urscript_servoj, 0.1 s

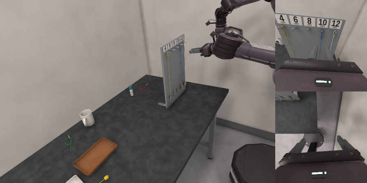R joints -28 146 45 101 -80 46 141, 467 -230 337, 0 0 -100, 0 -100 0, 110. L joints 111 25 -96 118 -78 -62 -5, 579 23 365, 98 -9 -17, -9 -100 0, 24. Torso joints 679. Base. Camera 227 1096 736, 55 -68 -49, -82 -55 -16
servoj([-0.4872, 2.5483, 0.7842, 1.7601, -1.3931, 0.8062, 2.4548]) # right
rq_move(0) # right
servoj([1.9416, 0.4381, -1.6804, 2.0572, -1.3647, -1.0807, -0.0884]) # left
rq_move(200) # left
set_torso([0.679])
set_base([0.000, 0.000, 0.0000])

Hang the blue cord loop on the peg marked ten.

servoj([-0.4879, 2.5480, 0.7844, 1.7610, -1.3924, 0.8052, 2.4559]) # right
servoj([2.1054, 0.3510, -1.8077, 2.1185, -1.4684, -0.9888, 0.1860]) # left
set_base([0.000, 0.000, -0.0002])
